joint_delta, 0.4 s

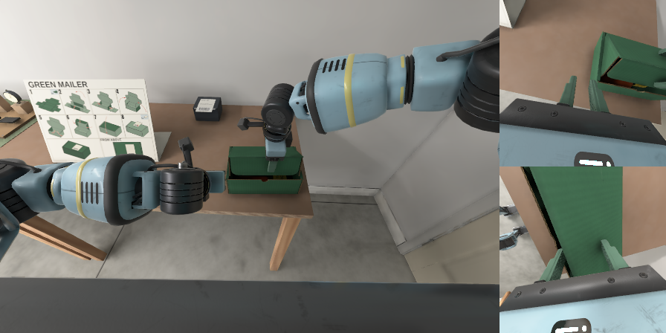R joints 124 13 -123 88 99 -59 -21, 538 -59 130, 21 1 -98, 98 1 21, 67. L joints 88 37 -89 131 29 -94 92, 458 119 133, 70 0 -71, 1 -100 1, 24. Torso joints 484. Base. Camera 133 1 544, 66 1 -75, 1 -100 0

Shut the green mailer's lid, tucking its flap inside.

R504504474557432539579524 L512516530510580493480500 B500500500
